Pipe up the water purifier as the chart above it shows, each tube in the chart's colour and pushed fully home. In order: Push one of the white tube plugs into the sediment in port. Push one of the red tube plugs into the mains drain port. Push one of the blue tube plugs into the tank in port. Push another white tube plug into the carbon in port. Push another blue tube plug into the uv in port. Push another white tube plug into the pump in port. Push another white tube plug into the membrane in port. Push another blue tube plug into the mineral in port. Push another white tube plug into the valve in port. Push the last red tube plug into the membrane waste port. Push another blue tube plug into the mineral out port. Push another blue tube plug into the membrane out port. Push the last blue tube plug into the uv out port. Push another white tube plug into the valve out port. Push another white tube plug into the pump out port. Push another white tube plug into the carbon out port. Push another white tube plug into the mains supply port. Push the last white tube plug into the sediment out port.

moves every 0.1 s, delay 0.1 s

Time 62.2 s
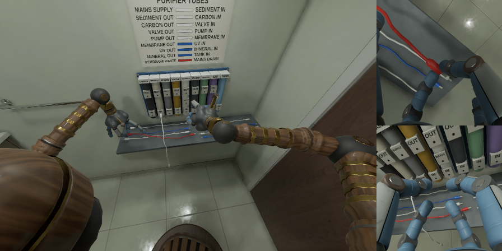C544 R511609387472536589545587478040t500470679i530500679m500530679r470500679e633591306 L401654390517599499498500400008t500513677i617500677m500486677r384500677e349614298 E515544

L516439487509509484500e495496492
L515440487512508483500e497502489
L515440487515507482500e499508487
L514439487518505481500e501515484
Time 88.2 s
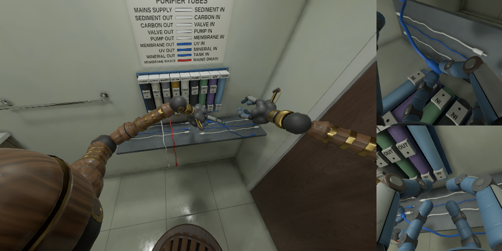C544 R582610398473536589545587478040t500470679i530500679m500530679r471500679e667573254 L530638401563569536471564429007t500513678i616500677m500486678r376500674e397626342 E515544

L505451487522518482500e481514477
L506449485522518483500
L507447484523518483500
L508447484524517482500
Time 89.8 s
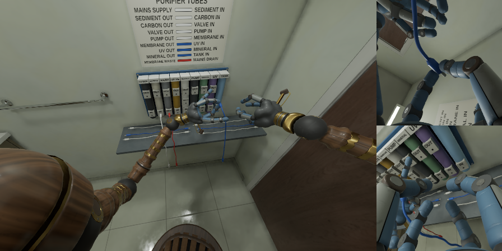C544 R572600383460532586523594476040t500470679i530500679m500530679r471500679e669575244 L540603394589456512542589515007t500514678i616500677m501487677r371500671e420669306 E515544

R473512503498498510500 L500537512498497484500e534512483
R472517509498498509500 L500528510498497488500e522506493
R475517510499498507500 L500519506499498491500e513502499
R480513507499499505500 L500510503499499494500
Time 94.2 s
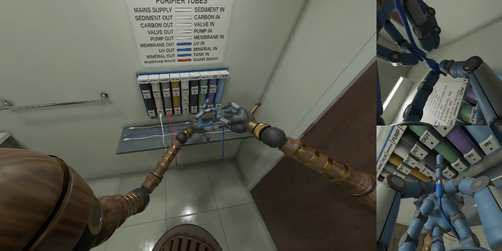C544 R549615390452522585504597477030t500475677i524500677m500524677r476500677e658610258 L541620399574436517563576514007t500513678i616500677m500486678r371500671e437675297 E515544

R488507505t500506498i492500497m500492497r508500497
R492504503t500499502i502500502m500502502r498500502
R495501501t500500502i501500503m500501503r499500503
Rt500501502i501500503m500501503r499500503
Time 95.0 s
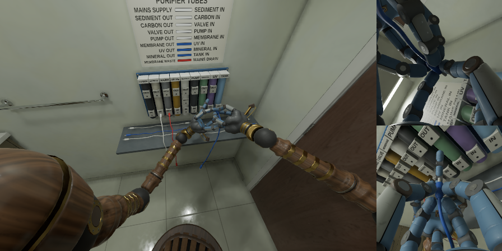C544 R544618392453522585504597477019t500480679i519500679m500519679r481500679e654616263 L541620399574435517563576514007t500513678i616500677m500486678r371500671e437675297 E515544

Rt500505500i494500500m500494500r505500500
Ri499500500m500494500r506500500
Rt500500499i500500499m500499499r503500499
R499500499t500506497i491500496m500492496r507500496
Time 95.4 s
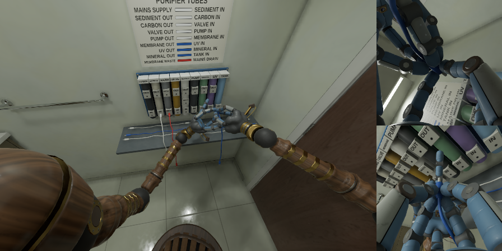C544 R544618392453522585504597477012t500484680i517500680m500515680r485500680e654616263 L541620399574435517563576514007t500513678i616500677m500486678r371500671e437675297 E515544

Rt500510495i485500493m500488493r512500493
Ri485500493m500487493
hold
hold
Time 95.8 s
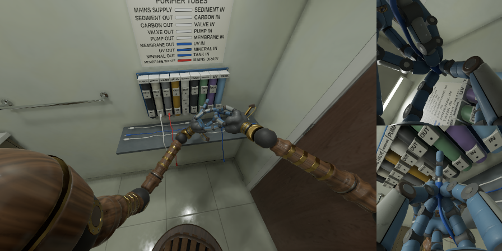C544 R545618392453522585504597477009t500485679i515500680m500514679r486500679e654616262 L541620399574436517563576514007t500513678i616500677m500486678r371500671e437675296 E515544

hold
hold
hold
hold
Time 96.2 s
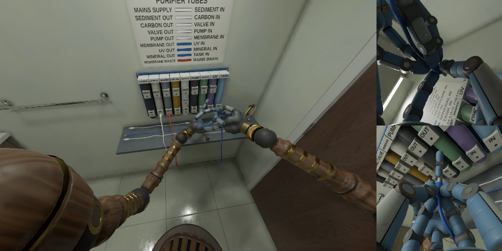C544 R545618392453522585504597477009t500485679i515500680m500514679r486500679e654616262 L541620399574436517563576514007t500513678i616500677m500486678r371500671e437675296 E515544

hold
hold
hold
hold
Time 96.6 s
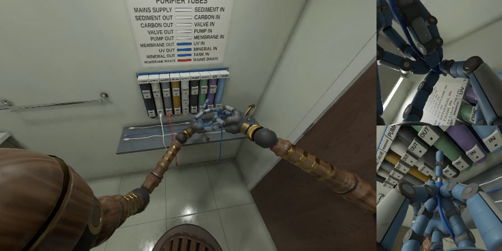C544 R545618392453522585504597477009t500485679i515500680m500514679r486500679e654616262 L541620399574436517563576514007t500513678i616500677m500486678r371500671e437675296 E515544

hold
hold
hold
hold
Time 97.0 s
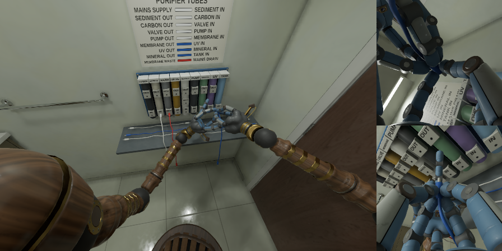C544 R545618392453522585504597477009t500485679i515500680m500514679r486500679e654616262 L541620399574436517563576514007t500513678i616500677m500486678r371500671e437675296 E515544

hold
hold
hold
hold
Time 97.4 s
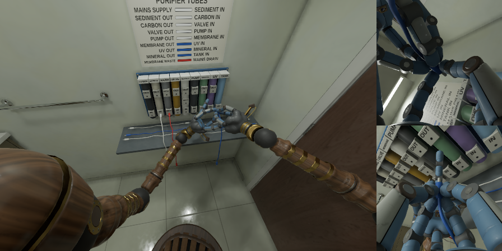C544 R545618392453522585504597477009t500485679i515500680m500514679r486500679e654616262 L541620399574436517563576514007t500513678i616500677m500486678r371500671e437675296 E515544

hold
Rt500511494i483500490m500484491r515500491 Lt501488493m499517490
Rt500515491i477500486m500478487r521500487 Lt500497499m500504498
Lt500501500m500499500
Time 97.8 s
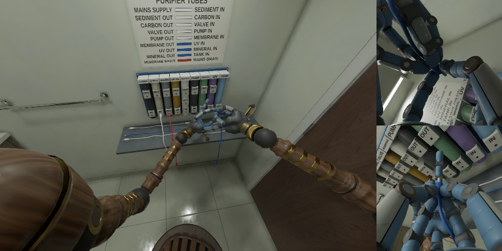C544 R545618392453522585504597477009t500485679i515500680m500514679r486500679e654616262 L541620399574436517563576514008t500514678i616500677m500486678r371500671e437675296 E515544

Ri477500486r521500487 Lt500501500m500499500
Lt500502499m499499499
Lt500502499m499498499
Lt500505500i509500496m500494500r495500497
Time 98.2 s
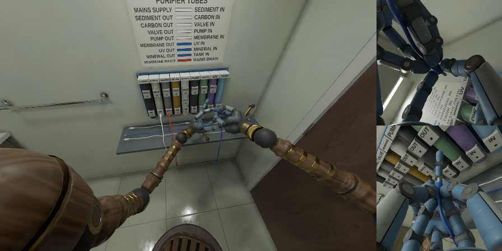C544 R545618392453522585504597477008t500486679i515500680m500513679r487500679e654616262 L541620399574435517563576514013t500516678i616500677m500484678r371500671e437675296 E515544

Lt500506501i519500490m500494501r489500492
Lt500504501i522500486
Li518500487r494500495
Li511500491r495500495
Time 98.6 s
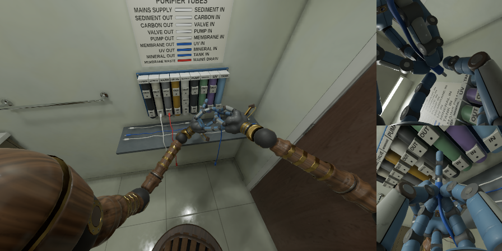C544 R544618392453522585504597477008t500486679i515500680m500513679r487500679e654616262 L541619399574435517563576514024t500522679i636500666m500478678r362500665e437675297 E515544

Li507500494r493500494
Lr493500494
L497501499i502500498r495500496
L493503498
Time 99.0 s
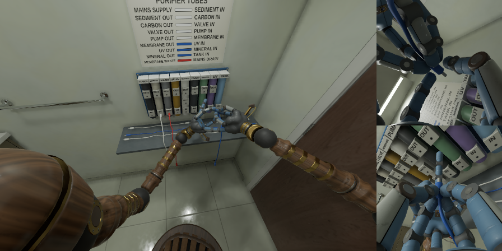C544 R545618392453522585504597477008t500486679i515500680m500513679r487500679e654616262 L541620399574435517563576514025t500522679i645500658m500478678r356500659e437675297 E515544

L485507495i501500499
R500499499 L477509493
R502499500500500499500 L469510491498499502500
R507499502500501498500e503494500 L465509490495499505500
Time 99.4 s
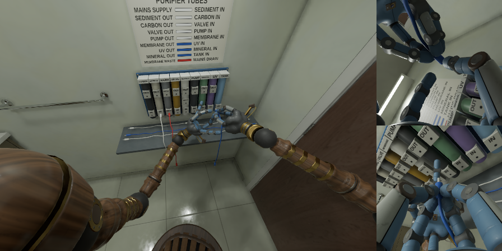C544 R545618392453522585504597477008t500486679i515500680m500513679r487500679e654616262 L533623397575436518562577514025t500522679i645500658m500478678r354500657e436677292 E515544

R515498503500501495500e507486498 L469507490490498509500
R522498505500501493500e511476498 L476505492487497512500
R525500507501501493500 L485503494485496513500
R525501508501500492500 L491503497484495514500
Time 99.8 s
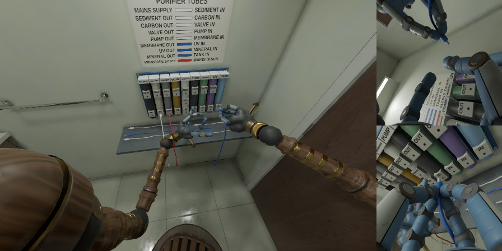C544 R553618395456526586512597477008t500486679i515500680m500514679r487500679e657610261 L521627395582452531549587503025t500522679i646500657m500478678r354500657e439681275 E515544

R523502509500500492500 L494503498484495515500
R518506511500501492500 L494503498483496515500
R513510513500501491500 L494503498483495515500
R509514515500501490500 L494504498482495516500
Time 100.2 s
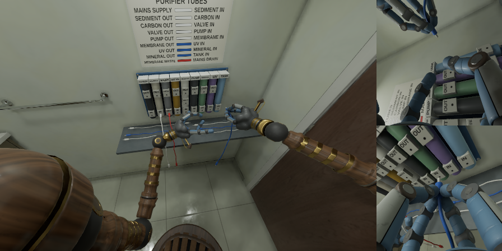C544 R563620400460530586523595478008t500486679i515500680m500513679r487500679e661599261 L519630394587482546529594482025t500522679i646500657m500478678r354500657e444683267 E515544

R504519518500501490500 L495504498480495517500
R500524522501501489500 L494504498479494519500
R497526523501502489500e486510524 L494504498479494519500e464491544
R495527522500502490500t500517490i474499484m500475484r524500485e485512524 L494505499480494518500
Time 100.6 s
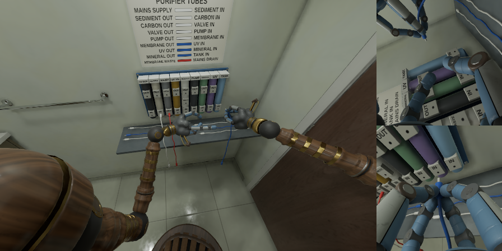C544 R565630409466535587538590478008t500486679i515501680m500514679r487500679e659596268 L517633394582520553506590456025t500522679i646500657m500478678r354500657e439682273 E515544

R495525521500501491500t500519488i471499481m500473481r526500482 L494505499480495517500
R496523521501501491500t500518489i473500482m500474482r525500483 L495503499480495517500
R497522521501501491500t500516491i475500485m500477485r523500486 L496503499481495517500
R496521523500501493500t500517490i474500484m500476484r524500485 L497504499481495517500
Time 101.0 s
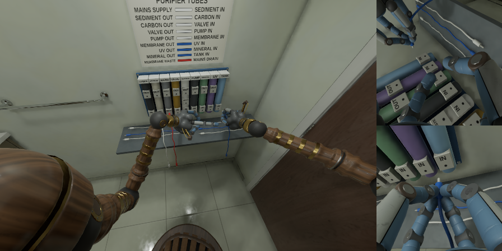C544 R564642419472539588550584478008t500486679i515501679m500513679r487500679e653600278 L514637393567556548490572431025t500522679i646500657m500478678r354500657e424673298 E515544

R495519525500501494500t500519489i472499482m500473482r526500483 L496504499480495517500
R495514524500501496500t500521487i469499479m500470479r529500480 L497502499484496514500
R496508521 L498501499490497509500e499475532
R497504515 L498500499495499505500
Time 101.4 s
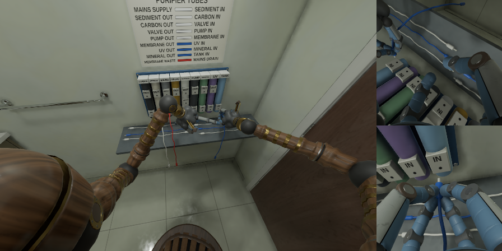C544 R563650430476541588556580477008t500486679i514501679m500513679r487500679e645601288 L513639393549580535482549415025t500522679i646500657m500478678r354500657e420658322 E515544

R497501509t500519488i471499480m500472481r527500481 L499499498498500502500
R498500504t500515492i477499486m500478487r521500487
hold
R500499499
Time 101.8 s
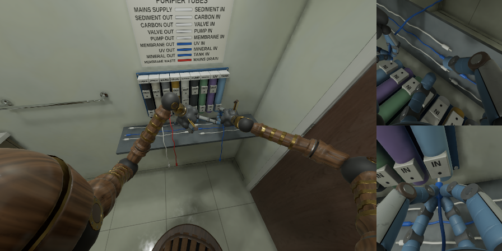C544 R562651434477541588556580477008t500486679i515501680m500514679r487500679e642601292 L512639393546583533481545413025t500522679i646500657m500478678r354500657e420655327 E515544

Rt500515491m500478486
hold
hold
hold
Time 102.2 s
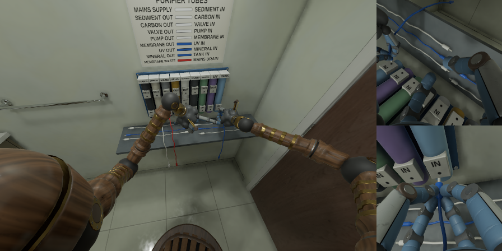C544 R562651434476541588556580477008t500486679i515501680m500514679r487500679e642601292 L512640393546583533481545413025t500522679i646500657m500478678r354500657e420655327 E515544

hold
hold
hold
hold
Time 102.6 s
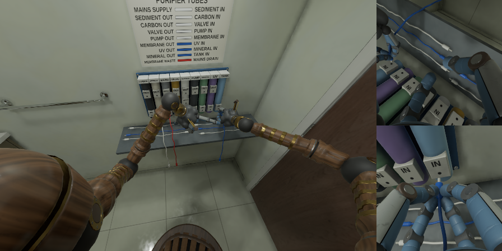C544 R562651434477541588556580477008t500486679i515501680m500514679r487500679e642601292 L512640393546583533481545413025t500522679i646500657m500478678r354500657e420655327 E515544

hold
hold
hold
hold
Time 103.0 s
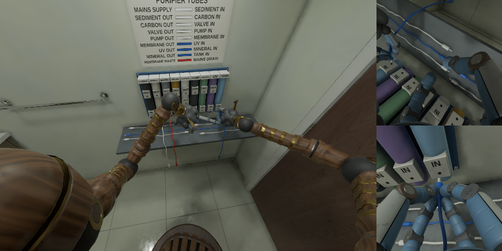C544 R562651434477541588556580477008t500486679i515501680m500514679r487500679e642601292 L512640393546583533481545413025t500522679i646500657m500478678r354500657e420655327 E515544

hold
hold
hold
hold
